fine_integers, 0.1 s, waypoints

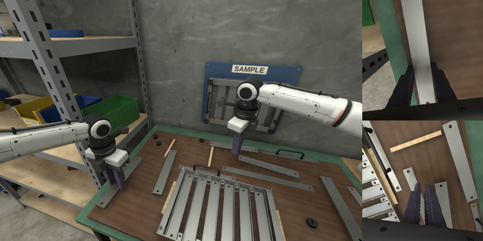R 513 -356 104, 4 -7 -100, 49 -87 8, 8. L 546 109 26, 1 0 -100, -58 -82 0, 34. Base. Camera 156 -25 507, 82 -24 -52, -28 -96 0
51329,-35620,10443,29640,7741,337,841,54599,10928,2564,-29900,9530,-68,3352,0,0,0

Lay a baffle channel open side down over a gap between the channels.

51661,-35935,10451,29629,7691,311,921,54600,10929,3164,-29898,9527,29,0,0,2,3
